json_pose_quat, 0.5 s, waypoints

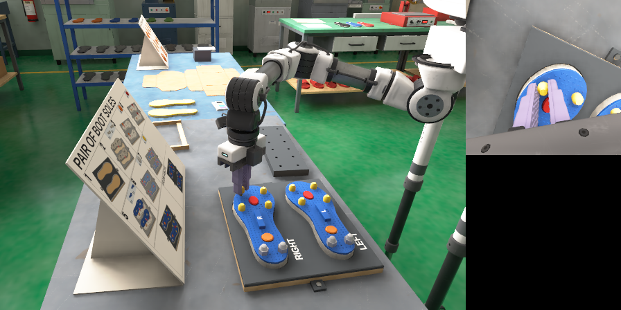R 736 226 59, 0 0 -100, -66 -76 0, 14. Base. Camera 743 902 510, 2 -88 -48, -100 -3 2
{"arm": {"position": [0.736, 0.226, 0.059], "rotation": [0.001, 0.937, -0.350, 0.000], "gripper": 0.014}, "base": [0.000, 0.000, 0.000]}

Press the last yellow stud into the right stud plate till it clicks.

{"arm": {"position": [0.736, 0.225, 0.044], "rotation": [0.002, 0.937, -0.350, 0.001], "gripper": 0.000}}
